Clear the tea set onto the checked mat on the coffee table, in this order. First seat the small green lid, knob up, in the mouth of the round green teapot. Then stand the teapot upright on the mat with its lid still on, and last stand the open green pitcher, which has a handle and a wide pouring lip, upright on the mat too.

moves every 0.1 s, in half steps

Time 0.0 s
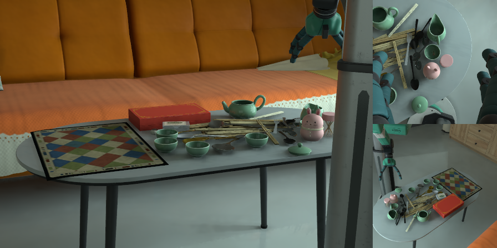C515 R592556639510581557599495491126t518426647i518574647m482574647r482426647e604439636

Rt500501500i500499500m500499500r500501500
R495512491t500512500i500488500m500488500r500512500
R487530478500502500500
R476556459500508502500t500510499i500490499m500490499r500510499
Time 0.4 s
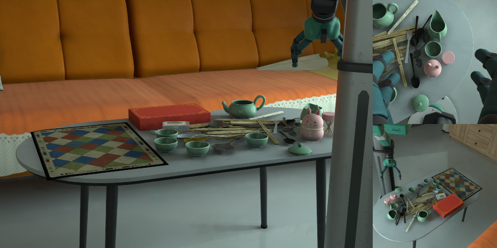C515 R591560637510581557599495490109t518437647i518562647m482562647r482438647e604444637

R468580444499512504500t500506499i500490499m500490499r500510499
R462598431499514504500t500506500i500489500m500489500r500511500
R457604425499516504500t500506500i500488500m500488500r500512500
R457608425499518504500t500506500i500488500m500488500r500512500
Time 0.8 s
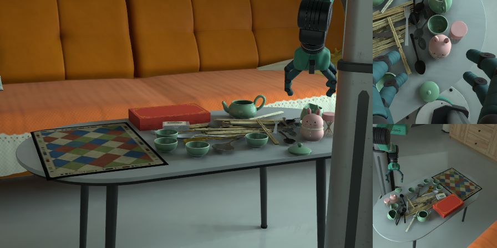C515 R583580622513582555598498479088t518445646i518550647m482550647r482450647e598473639

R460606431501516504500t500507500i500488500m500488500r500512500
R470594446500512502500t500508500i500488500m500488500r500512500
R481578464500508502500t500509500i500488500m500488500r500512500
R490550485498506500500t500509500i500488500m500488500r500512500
